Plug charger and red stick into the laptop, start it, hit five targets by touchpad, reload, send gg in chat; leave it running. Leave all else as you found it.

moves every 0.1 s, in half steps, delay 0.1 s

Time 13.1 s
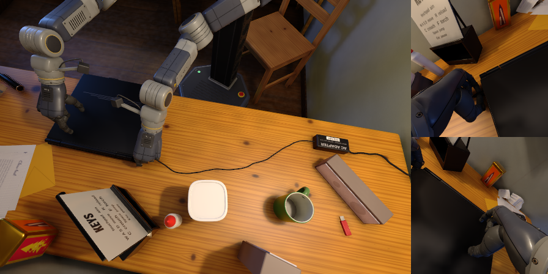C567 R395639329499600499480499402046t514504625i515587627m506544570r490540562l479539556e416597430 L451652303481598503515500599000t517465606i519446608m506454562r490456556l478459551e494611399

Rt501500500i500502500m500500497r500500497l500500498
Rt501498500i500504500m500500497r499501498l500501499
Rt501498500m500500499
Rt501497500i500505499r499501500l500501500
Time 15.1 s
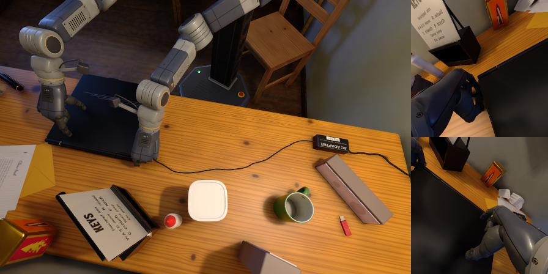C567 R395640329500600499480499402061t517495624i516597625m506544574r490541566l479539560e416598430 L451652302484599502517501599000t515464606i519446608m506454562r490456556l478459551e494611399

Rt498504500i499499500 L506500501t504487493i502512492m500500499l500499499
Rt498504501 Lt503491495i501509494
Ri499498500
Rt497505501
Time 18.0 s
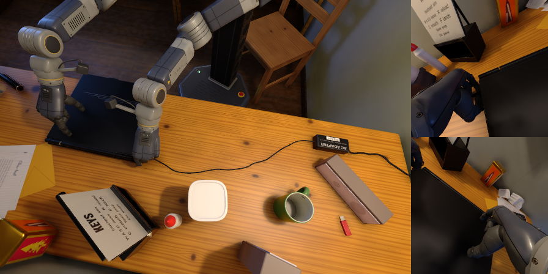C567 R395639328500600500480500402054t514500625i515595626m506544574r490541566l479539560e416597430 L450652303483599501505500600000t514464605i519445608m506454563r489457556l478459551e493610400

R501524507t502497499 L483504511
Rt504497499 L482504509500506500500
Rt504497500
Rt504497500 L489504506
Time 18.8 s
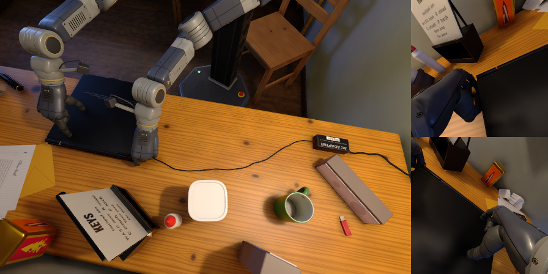C567 R395639328499600500481500402058t514498624i515597626m506544574r490541566l479539560e416597429 L449653303483599501508500600000t514463605i519445608m506454563r489457556l478459551e493610400

hold
Rt503500500i500498500 L483502508
Rt502501500i500497501
Rt502502500
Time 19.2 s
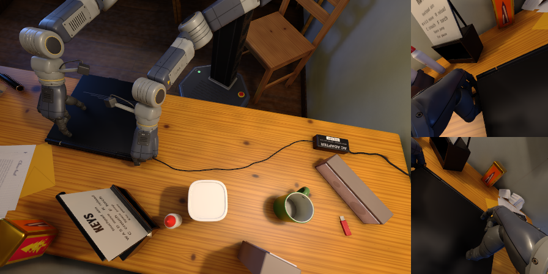C567 R395640328499600500481500402061t516495624i515597624m506544574r490541566l479539560e416597429 L449653303483599501508501600000t513463605i519445608m506454563r489457556l478459551e493610400

L485502507
Rt502503501 L491502505500504500500
Rt502504501i501496501 L498502504
L502502503
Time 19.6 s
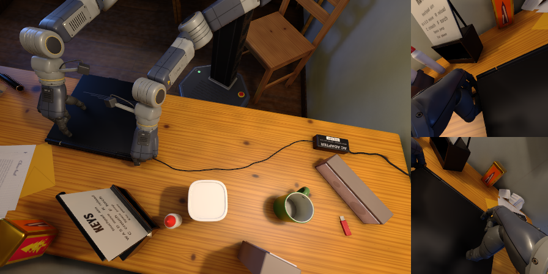C567 R395640328500600500481500402061t516495624i515597625m506544574r490541566l479539560e416597430 L449652303483599501509501600000t514463605i519445608m506454563r489457556l478459551e494610400

Rt501505501 L502502503
Ri500495501 L502502503502502499500
Rt499506501
Ri499495501
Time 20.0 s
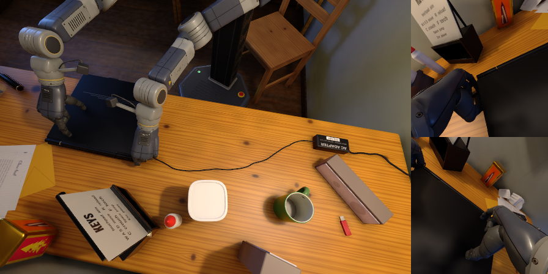C567 R395640328500600500481500402061t517495624i516597625m506544574r490541566l479539560e416597430 L450652303483599501510500599000t515464605i519445608m506454563r489457556l478459551e493610400

Rt499507502
R498520507t499508502i499494502 Lt504485492i503515490
R498508507 L498500501t502495498i501506497
R499494506497500500500t499508501 L497500502t500501500i500499500
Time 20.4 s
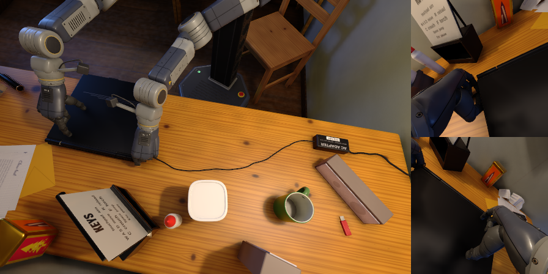C567 R395640328500600500481500402060t516495625i515597625m506544574r490541566l479539560e416597430 L450652303483599502510500599000t515464605i519445608m506454563r489457556l478459551e494610400

R499472506489494499500 Lt500502500i500498500
R501452504480488500500t499504500i500499500 L500500503t500503501i500497500
R502444506473486501500t499497499i500503499 L504496502t500504500i500496500
R503446508470484500500t499498499 L508490501t500512500i498486499m500501505r500502504l501501504
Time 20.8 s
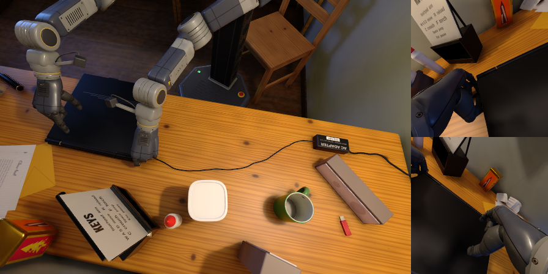C567 R394634329500600492485492401049t515503626i515592627m506544574r490541566l479539560e413599434 L450652303483599502510500599002t515466606i519443608m506454563r489457556l478459551e493610400

R502446509470484500500t500502497i500495495 L514474499t501511501m500501506r500501503l500501503
R502446509472484499500t500509491i500492492e489516529 L522458498500502500500t501506501i498491500m500500506r501502507l501502506
R505450514472482499500t500511485i500490487e490518530 L541448504498512497500t502501500m500500506r500500504l500501503
R509452521470482500500t501510484i501489485 L563448509498524494500m500501505r500500504l500500503
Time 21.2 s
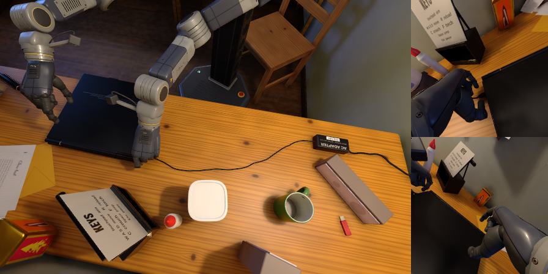C567 R394622330502595470497470405044t515506622i515587622m506544574r490541566l479539560e410604442 L452647303483599502511500599020t516477607i517430608m506455568r490458560l478460554e493609401

R513458530472484499500t502511489i502489489 L584464514498528494500i500501500m500501504r500500502l500500502e501504504
R515462536472484499500t502512495i502490495 L595478515498530494500r500500502e507512502
R520472542472482499500i501491499 L601486516497530492500m500500501e511516494
R521480547472482499500t500504499i500498499 L602488514497530492500r500501501l501500501
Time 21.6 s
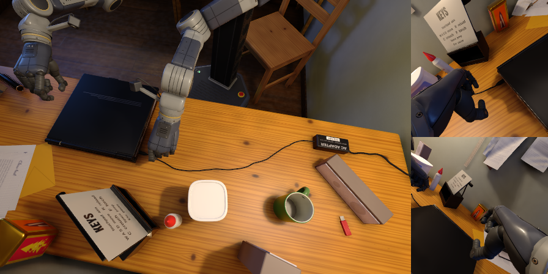C567 R396613334506588453507452412026t517518607i516575608m506544574r490541566l479539560e410612450 L466640305487599502527501596019t517477606i517430608m506456573r490458564l478460558e493611403

R522486548472484499500t500505498i501493497m500500498r500500498l500500498 L601488516498530491500r500501501l501500501
R522488548473484501500t500501500i501496500m500500501r500499500l500500501 L601488516498528491500
R522488548473482501500i500496501m500500501r500500501l500500501 L601486516498528491500r500501501
R524490550472482499500t500501501r500500501l500500501 L602486514499530493500
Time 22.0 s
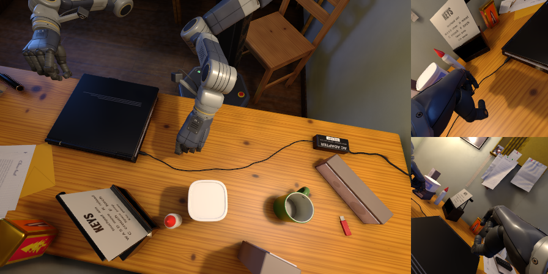C567 R402608345514574434519433429013t517527605i518566606m506544573r490540565l479539559e415623459 L491636309495600502550501586018t517477606i517430608m506456574r490459565l479461559e497614399

R524490550472482499500i500499500 L603488509498530494500e524498446
R521490550470482500500t501508497i502491496m500500498r500500498l500500498 L601488500497530492500e529492440
R521490547470482500500t500502500i500499500m499500500r499500500l501500500 L599486487497530492500e539488427
R521490547472482499500t501505499i501496499m500500499r500500499l501500499 L598486477498528491500e549486419
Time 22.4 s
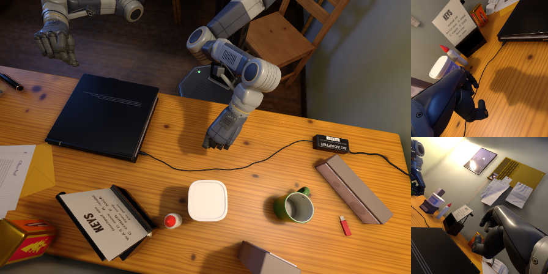C567 R406606354522560423527420446012t517528606i517565608m506544574r490540566l478539560e422632464 L511634311499600500566500575018t517477606i517430608m506456574r490460566l479461559e502615387

R521490547473482501500t500498501i499504502m500500501r500500501l500500501 L595488469499528493500e556482419
R521490550473482501500t500498501 L593488463498530494500e564478423
R521490550472482499500 L595486462497528492500e571474428
R521490547472484499500 L595486462497528492500e573472434
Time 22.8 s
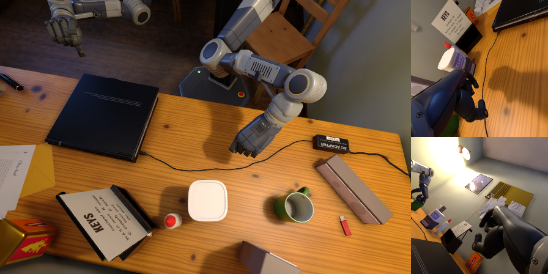C567 R411602366534539415533410472008t518531606i518563607m506543574r490540566l478539559e428637467 L535631304506600498583497556018t517477606i517430608m506456574r490460566l479461559e514611370

R521490547472484499500 L593486463497528492500
R521490547470482500500 L593486463497528492500
R521490547470482500500 L593486463497528492500
R520492545473482501500 L590488463495528494500
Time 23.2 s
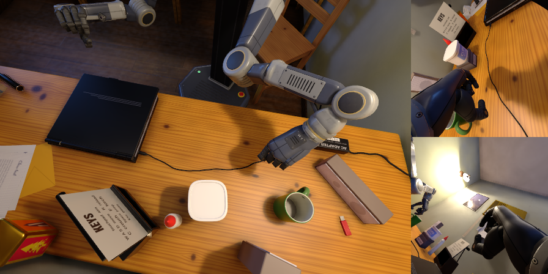C567 R416600376545520413535406497010t517529606i518564608m506543574r490540566l478539560e433640468 L556628295511599494593492536018t517477606i517430608m506456574r490460566l479461559e532604356

R515494536473482501500 L572490469495530494500
R510496525474482500500 L551492481497528492500
R505498514484488499500 L524494492
R502498506494496499500 L507496499499504498500
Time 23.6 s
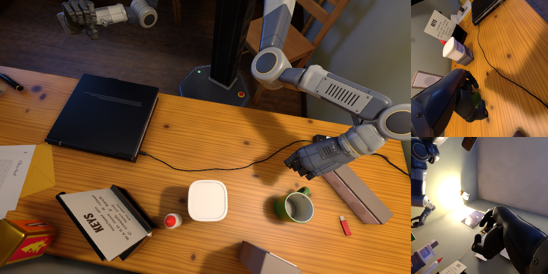C567 R420597384556502417534409521010t517529606i518564608m506543574r490540566l478539560e434640466 L572626288514598489598488515018t517477606i517430608m506456574r490460566l479461559e549597349

R500498503
L500498503
hold
hold
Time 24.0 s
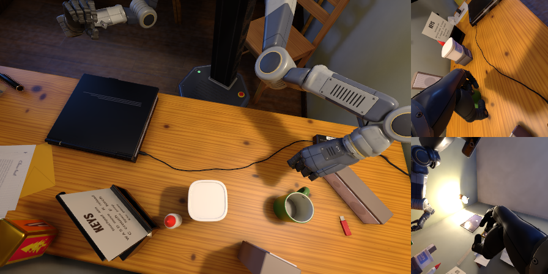C567 R420597384557499418534409524010t517529606i518564608m506543574r490540566l478539560e434640466 L573625287514598488598487513018t517477606i517430608m506456574r490460566l479461559e550597349

hold
R501500502 L497498502
hold
hold
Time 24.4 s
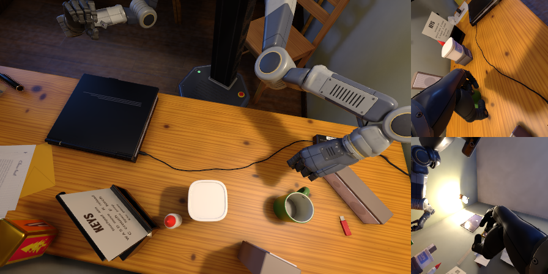C567 R420597384557500418534409524010t517529606i518564608m506543574r490540566l478539560e434640466 L573626287514598488598487514018t517477606i517430608m506456574r490460566l479461559e550597349

L500500503
hold
L500498503 B502503501
B506512502
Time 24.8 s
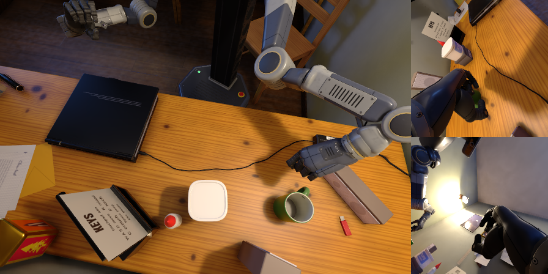C567 R420597384557500418534409524010t517529606i518564608m506543574r490540566l478539560e434640466 L573626287514598488598487514018t517477606i517430608m506456574r490460566l479461559e550597349

B512524503
B519536505
B524545507
B526551508
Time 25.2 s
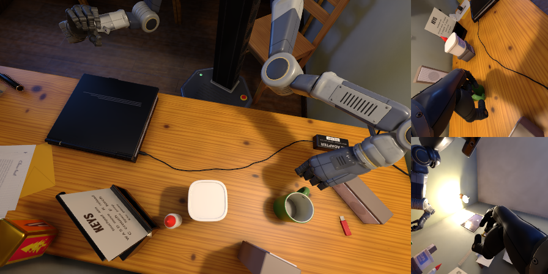C567 R424597378558499418533409525010t517529606i518564608m506543574r490540566l478539560e439640455 L577625282515598488598487514018t517477606i517430608m506456574r490460566l479461559e556597340

B527553508
B526551508
R499498506 B524546507
B520539506
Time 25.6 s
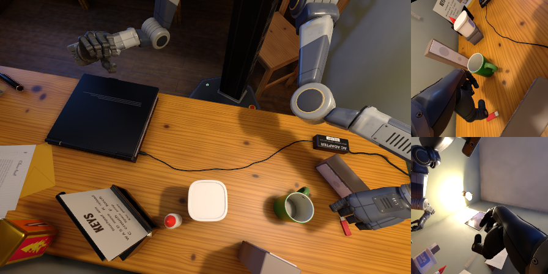C567 R442597349560500420533409525010t517529606i518564608m506543574r490540566l478539560e452640431 L597626257515598489598487517018t517477606i517430608m506456574r490460566l479461559e572597318

B516530504
B509518503
hold
hold
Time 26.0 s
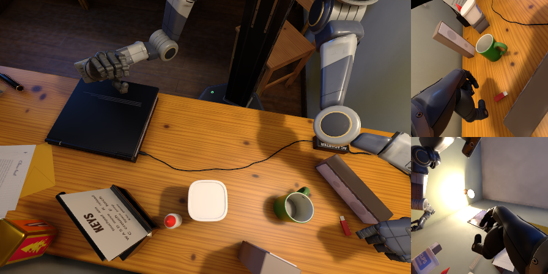C567 R451598334561500421533409525010t517529606i518564608m506543574r490540566l478539560e460640416 L608626244515598489598488518018t517477606i517430608m506456574r490460566l479461559e582597306

hold
hold
hold
R503500498
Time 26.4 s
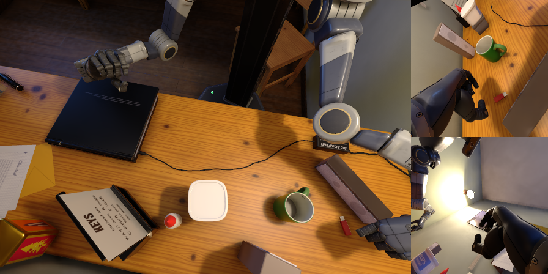C567 R450597335561499421532409526010t517529606i518564608m506543574r490540566l478539560e460640417 L607625246515598489597487518018t517477606i517430608m506456574r490460566l479461559e582597306

hold
hold
hold
hold
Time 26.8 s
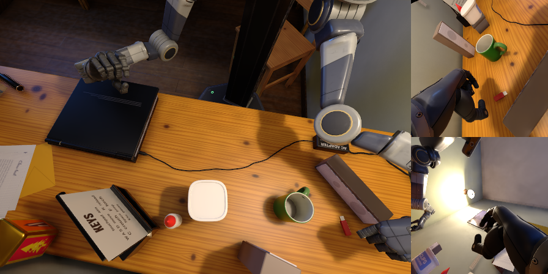C567 R451598334561500421532409526010t517529606i518564608m506543574r490540566l478539560e460640416 L608626245515598489597487519018t517477606i517430608m506456574r490460566l479461559e582597306

L500518500504504502500
L500540497510508503500
L502556496510508503500
L502562496510508503500
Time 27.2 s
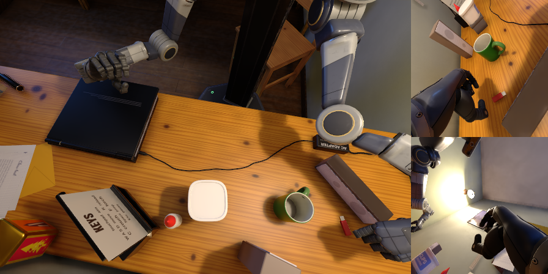C567 R451598335561500421532409526010t517529606i518564608m506543574r490540566l478539560e460640416 L608630245514599492598488515018t517477606i517430608m506456574r490460566l479461559e584597306

L503564498511508504500
L506560501508508504500
L508548501504506502500
L507534502503502500500
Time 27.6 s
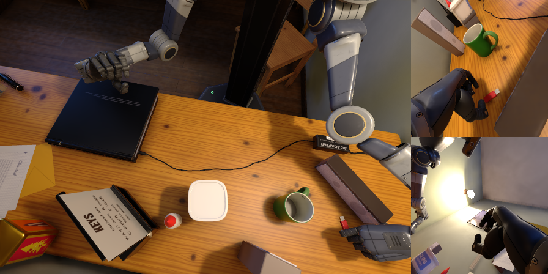C567 R451598334561500421533409526010t517529606i518564608m506543574r490540566l478539560e460640416 L609644244511599499599489508018t517477606i517430608m506456574r490460566l479461559e591599306

L504516502
L500504503
L500498503
hold
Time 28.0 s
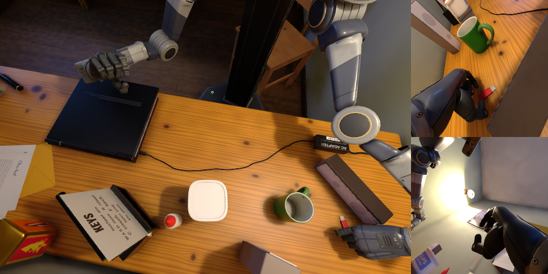C567 R451598334561500421533409526010t517529606i518564608m506543574r490540566l478539560e460640416 L610649244510599501599490507018t517477606i517430608m506456574r490460566l479461559e594599307

hold
hold
hold
hold
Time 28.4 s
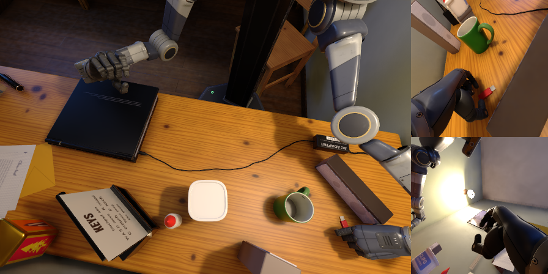C567 R451598334561500421533409526010t517529606i518564608m506543574r490540566l478539560e460640416 L610649244510599501599489507018t517477606i517430608m506456574r490460566l479461559e594599307

hold
L500508503
L500520503t500496500i500505500
L500524503t501495500i501505500
